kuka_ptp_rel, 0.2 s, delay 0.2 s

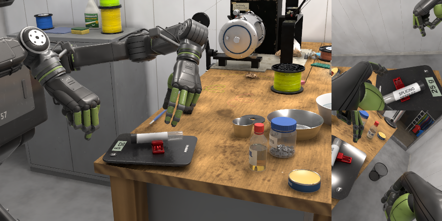R joints 118 46 -92 124 -100 87 -102, 430 -136 117, 0 0 -100, 100 0 0, 0, tips 21 44 80, 17 48 125, 6 44 74, -10 40 66, -22 39 60. L joints 95 32 -77 70 119 -77 -14, 533 83 103, -31 -18 -93, -50 87 0, 96, tips 15 9 124, 24 -102 125, 7 -104 126, -10 -41 65, -21 -39 59. Torso joints 313. Camera 947 -853 483, -39 86 -34, 92 40 -4

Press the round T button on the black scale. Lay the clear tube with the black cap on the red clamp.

R: PTP_REL {A1 -0.02, A2 0.00, A3 -0.01, A4 -0.12, A5 0.01, A6 -0.03, A7 -0.11}
L: PTP_REL {A1 2.33, A2 0.97, A3 -0.12, A4 1.46, A5 1.39, A6 -1.00, A7 1.82}
